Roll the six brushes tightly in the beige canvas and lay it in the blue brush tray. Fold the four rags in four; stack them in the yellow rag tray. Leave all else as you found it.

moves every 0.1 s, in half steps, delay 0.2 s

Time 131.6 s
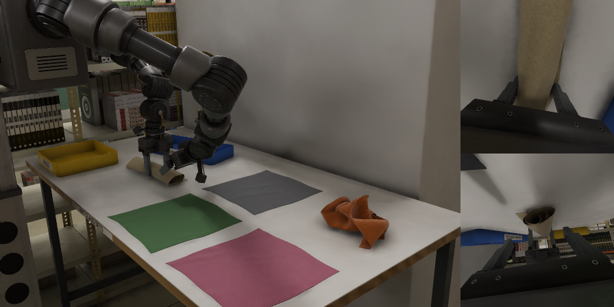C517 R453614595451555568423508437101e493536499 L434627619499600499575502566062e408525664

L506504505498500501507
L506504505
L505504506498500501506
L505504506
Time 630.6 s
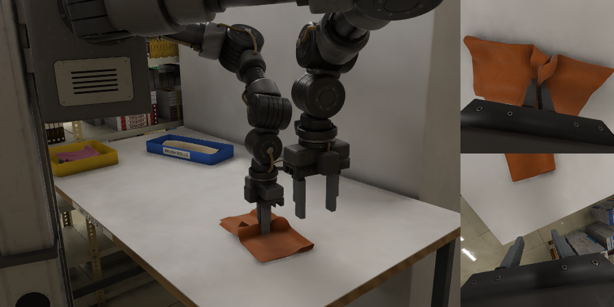C517 R536588439500600500592500540055e549487389 L516626499499600500542500409006e507520547

L500476500
L500476500
L500478500
L500478500
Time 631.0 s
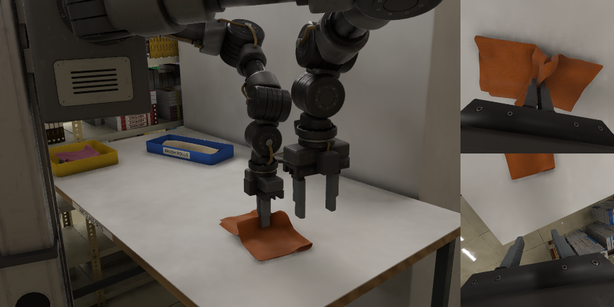C517 R536588439500600500592500540055e549487389 L516621499500600500542500409004e508517548

L500482500
L498488501
L498494501
hold
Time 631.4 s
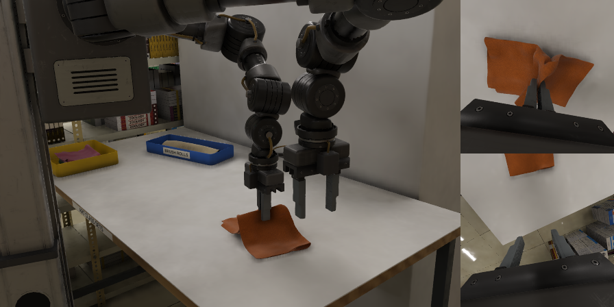C517 R536588439500600500592500540055e549487389 L516617499499600500542500409004e508514549

hold
hold
L500492500
L500482500
L500470500
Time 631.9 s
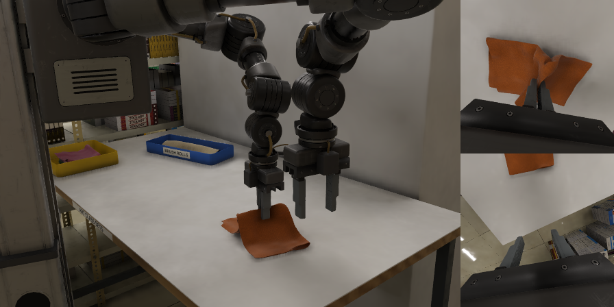C517 R536588439500600500592500540055e549487389 L516617499499600500542500409004e508513549

L500466500
L500462500
L500462500
L499462498e506464501
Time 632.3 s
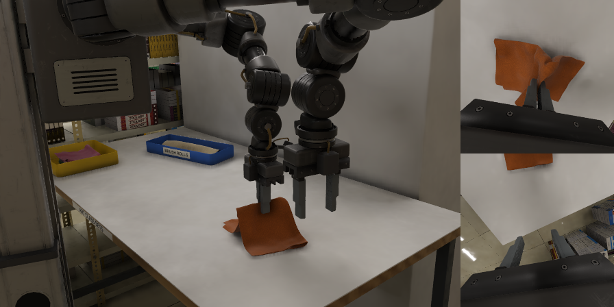C517 R536588439500600500592500540055e549487389 L517611499500600500542500409004e509509550

L500464500e504468502
L498472501e503478500
L500478500e501484504
hold
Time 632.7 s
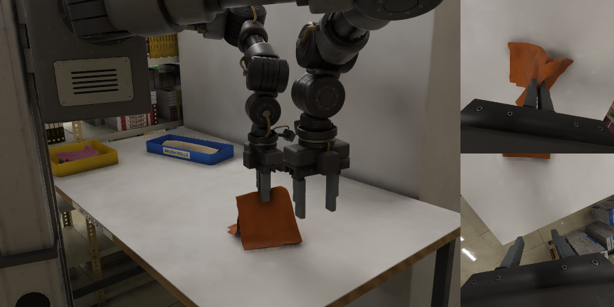C517 R536588439500600500592500540055e549487389 L517604499500600500542500409004e510504551

hold
L500500500
hold
hold
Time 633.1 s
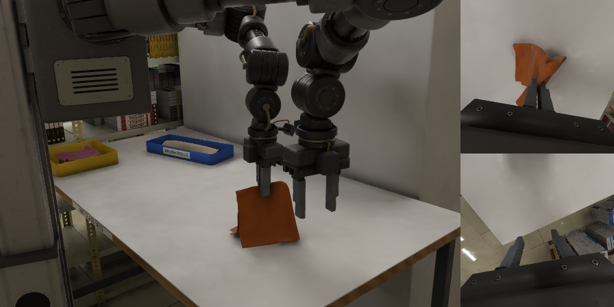C517 R536588439500600500592500540055e549487389 L517602499499600500542500409004e510502551

hold
L500492500
L500486500
L498478501
L498474501
L498470501
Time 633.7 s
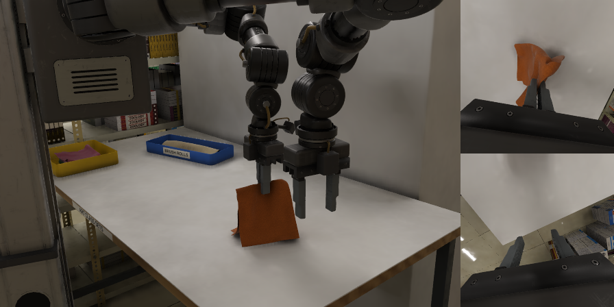C517 R536588439500600500592500540055e549487389 L517600499499600500542500409004e510501551

L501472502
L500476500
L500482500
L498484504
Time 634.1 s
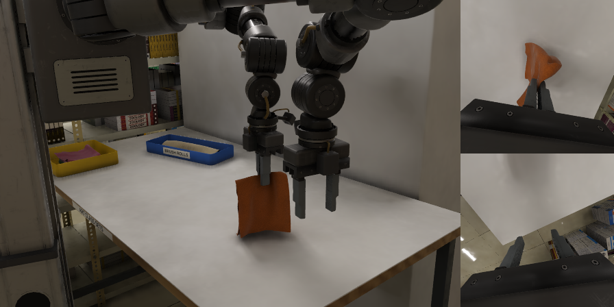C517 R536588439500600500592500540055e549487389 L517594499500600500542500409004e510497552

L496482511500498500500
L493476518500496500500
L493472521500494500500
L491472525500492500500
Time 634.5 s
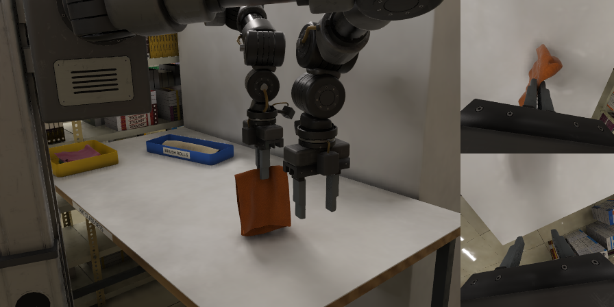C517 R536588439500600500592500540055e549487389 L516591500500600500542500409004e510494554

L489476529500494500500
L486480531500494500500
L486482531501492502500
L486486534501492502500
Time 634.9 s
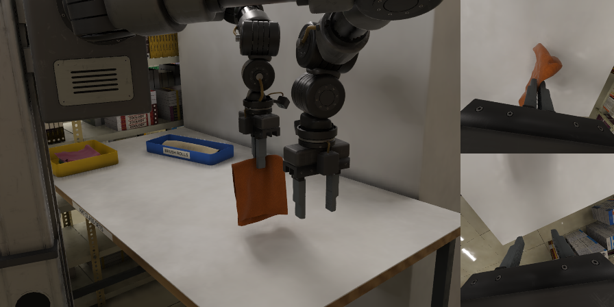C517 R536588439500600500592500540055e549487389 L514586505500600499546499411004e509491559

L486488534500492500500
L484490535500494500500
L485490532500494500500
L486492528e490486523
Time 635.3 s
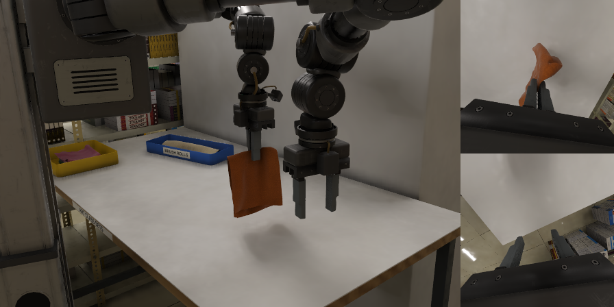C517 R536588439500600500592500540055e549487389 L512583512500600499551500414004e507488566

L491494517500496500500
L495496509
hold
hold
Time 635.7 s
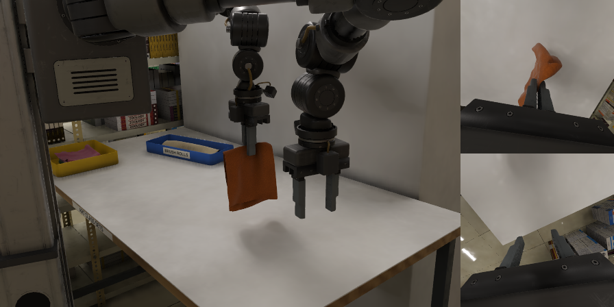C517 R536588439500600500592500540055e549487389 L509582516500600499554500416004e505486571

hold
hold
L500500500
hold
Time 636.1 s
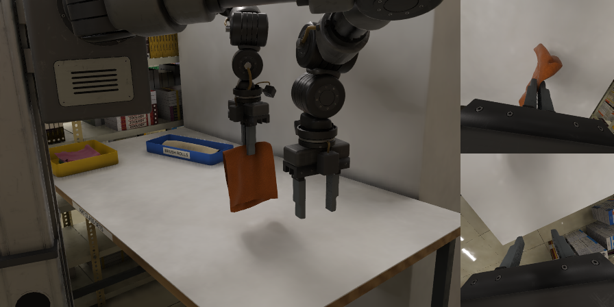C517 R536588439500600500592500540055e549487389 L509581517500600500554500416004e505486571

hold
hold
hold
hold
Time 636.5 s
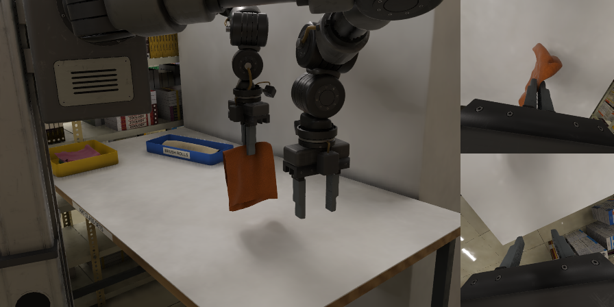C517 R536588439500600500592500540055e549487389 L509581517500600500554500416004e505486571

L489498519500494500500
L479496539500486500500
L467494561500478500500
L460494572500474500500
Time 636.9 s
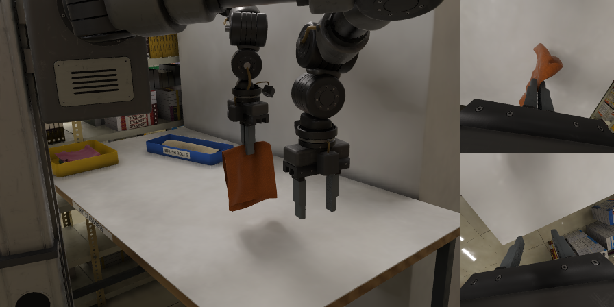C517 R536588439500600500592500540055e549487389 L508581518500600500556500417004e504486572

L456494577501474502500
L457494579501472502500
L456494577501472502500
L456494577500472500500e440490577
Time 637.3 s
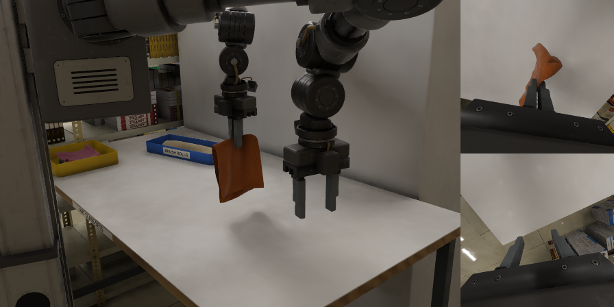C517 R536588439500600500592500540055e549487389 L501580533500600500569500428004e498486585

L453494577500470500500e437490572
R498500501 L450494576500468500500e431490571
L448494573501466502500
L448494573501464502500
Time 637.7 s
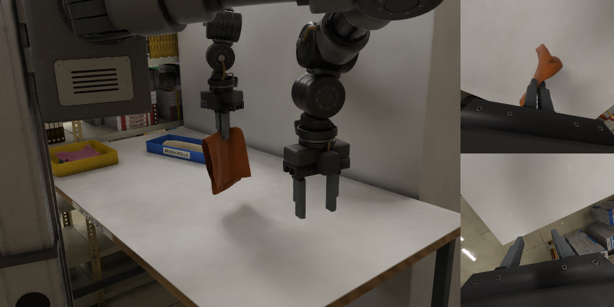C517 R536588439500600500592500540055e549487389 L492579548500600499582500443004e486484600

L447494572500462500500
L447496572500462500500
L446496570500464500500
L447494572501464502500
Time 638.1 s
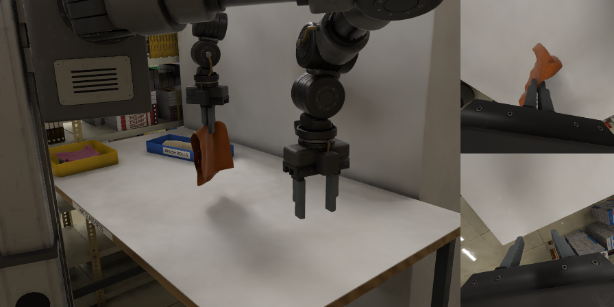C517 R536588439500600500592500540055e549487389 L482578562500600499594500465004e470484614

L446494570501464502500
L446494570501462502500
L443496567502462499500e379504533
L440496567502462499500e377504524
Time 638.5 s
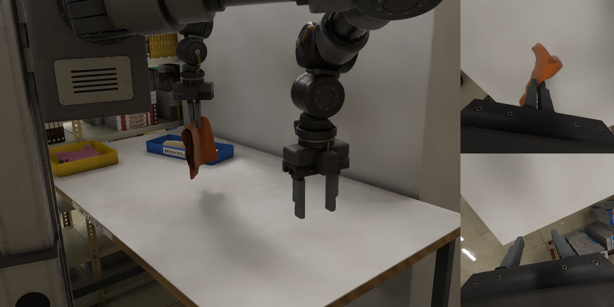C517 R536588439500600500592500540055e549487389 L471577576500600499599500489004e449484625

L438494563500460500500
L435494560501460502500
L434496559501460502500
L438496553501462502500
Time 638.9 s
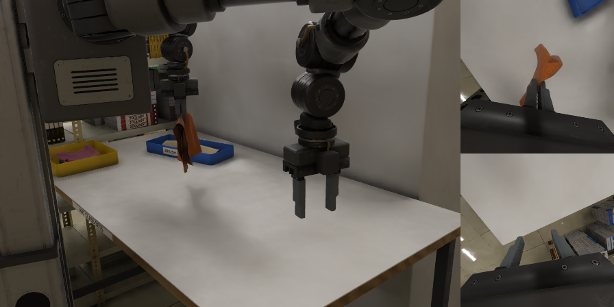C517 R536588439500600500592500540055e549487389 L459576589500600499599500516004e424486631

L452496542500470500500
L465498527500480500500
L478498520500484500500
L479498519501484502500
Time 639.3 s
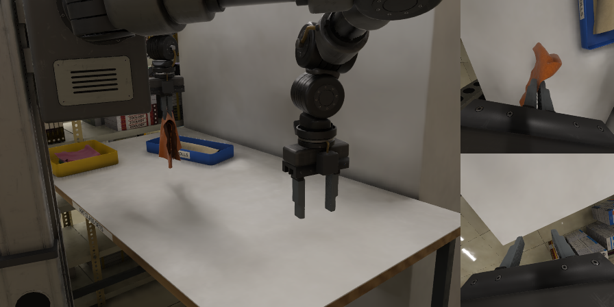C517 R536588439500600500592500540055e549487389 L448575599500600499593500538004e401491630

L478498520501486502500
L468498527501482502500
L452496540500472500500
L435496550500462500500
